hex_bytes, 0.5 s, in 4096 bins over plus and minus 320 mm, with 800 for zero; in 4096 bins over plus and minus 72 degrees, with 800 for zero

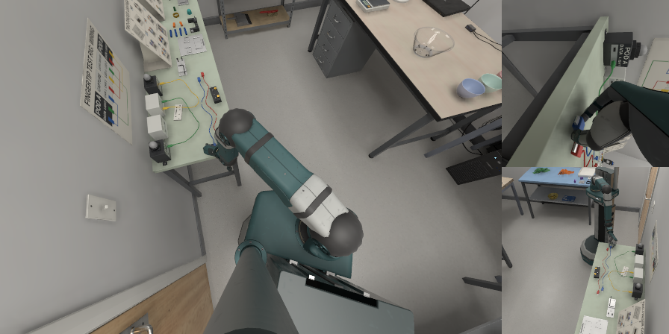R -207 881 471, 3 68 73, -100 0 4, 8, tips 15 31 124, 15 63 126, 6 44 74. Base. Camera 894, 0 93 36, 100 0 0

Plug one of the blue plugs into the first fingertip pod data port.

7FC80680988A9588A6FFF8008008008008008008018017E6800800800
